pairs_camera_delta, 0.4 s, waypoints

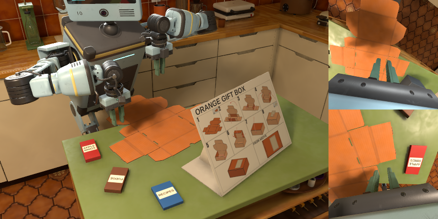R -182 44 1220, 3 86 51, -77 35 -53, 24. L -19 -164 1348, 2 86 51, 77 -34 54, 17. Base. Camera 762, -2 -86 -51

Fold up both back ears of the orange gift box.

R: position x=-17 y=+23 z=+46 rotation rx=+0.1 ry=+0.0 rz=+0.0 grip=-24 | L: position x=+62 y=+47 z=+68 rotation rx=+0.3 ry=-0.3 rz=-0.3 grip=-17 | base forward=+0 left=+0 turn_left=+0.0
